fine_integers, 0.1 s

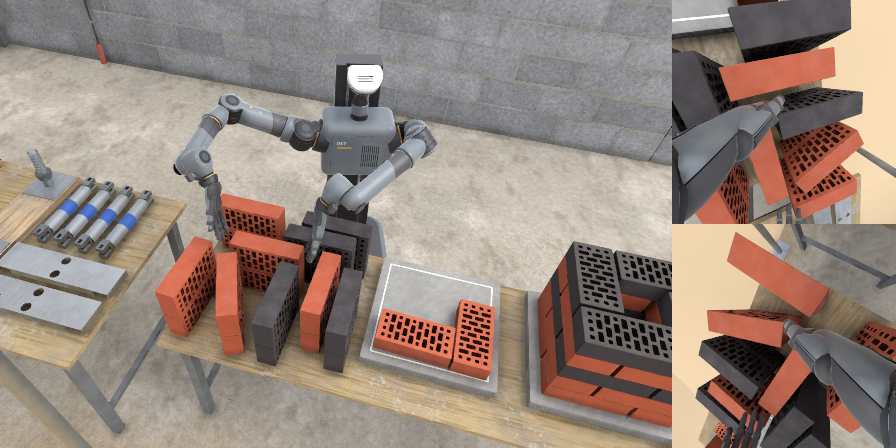R 533 -439 347, 52 81 -26, 10 -36 -93, 27, tips 58 103 74, 33 139 101, 6 153 101, -22 144 97. L 615 -242 343, 24 -92 -29, -13 -33 93, 28, tips 58 -103 74, 33 -143 97, 6 -153 101, -22 -144 97. Base. Camera 1617 -190 1455, -69 6 -72, 3 100 5
53278,-43890,34715,-18598,2633,-5965,2700,5805,10296,7364,3289,13946,10069,560,15347,10104,-2189,14434,9673,61505,-24217,34318,18811,418,3229,2819,5789,-10313,7424,3332,-14278,9669,560,-15286,10146,-2189,-14445,9715,0,0,0

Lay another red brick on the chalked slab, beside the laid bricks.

53365,-43829,32731,-18594,2632,-5962,2719,5816,10294,7361,3374,14226,9599,560,15345,10108,-2232,14443,9658,61647,-24170,32259,18813,420,3224,2813,5827,-10286,7358,3302,-14244,9670,560,-15336,10077,-2187,-14393,9743,0,0,0
